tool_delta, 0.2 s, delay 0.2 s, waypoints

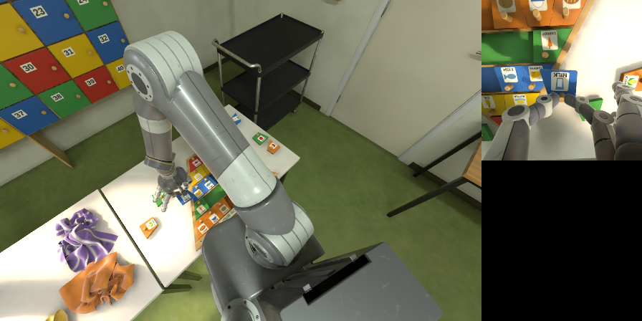R -275 854 367, -1 100 0, -78 -1 -62, 6, tips 0 -16 175, 30 99 175, 0 14 177, -30 108 170. Base. Camera 946, 0 85 53, 100 0 0

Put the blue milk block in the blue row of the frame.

R493391499500500503494t500519490i500499500m500469484r500500500 B500500500
